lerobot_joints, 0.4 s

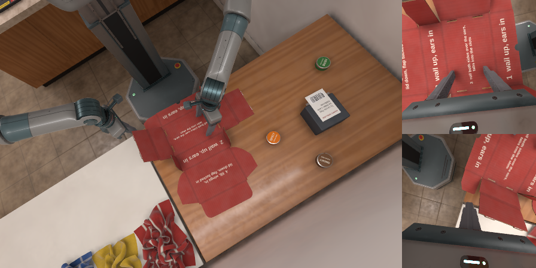R joints 71 44 -100 114 -112 69 -23, 497 -187 76, 1 10 -99, 99 13 3, 0. L joints 67 26 -96 78 85 -58 134, 628 79 18, -3 -29 -96, -99 11 0, 88. Torso joints 834. Base. Camera 950 29 922, -31 2 -95, 54 83 -16
{"right_j1.pos": 70.5, "right_j2.pos": 44.0, "right_j3.pos": -100.2, "right_j4.pos": 114.5, "right_j5.pos": -112.5, "right_j6.pos": 69.2, "right_j7.pos": -23.2, "right_grip.pos": 0, "left_j1.pos": 66.8, "left_j2.pos": 26.0, "left_j3.pos": -96.1, "left_j4.pos": 77.8, "left_j5.pos": 84.9, "left_j6.pos": -57.8, "left_j7.pos": 134.0, "left_grip.pos": 68, "t1.pos": 834.2, "forward.pos": 0.0, "left.pos": 0.0, "turn_left.pos": 0.0}

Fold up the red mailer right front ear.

{"right_j1.pos": 68.7, "right_j2.pos": 37.9, "right_j3.pos": -104.2, "right_j4.pos": 111.0, "right_j5.pos": -116.7, "right_j6.pos": 71.5, "right_j7.pos": -21.7, "right_grip.pos": 0, "left_j1.pos": 65.8, "left_j2.pos": 25.4, "left_j3.pos": -96.3, "left_j4.pos": 76.4, "left_j5.pos": 85.1, "left_j6.pos": -57.3, "left_j7.pos": 132.8, "left_grip.pos": 69, "t1.pos": 834.2, "forward.pos": 0.0, "left.pos": 0.0, "turn_left.pos": 0.0}
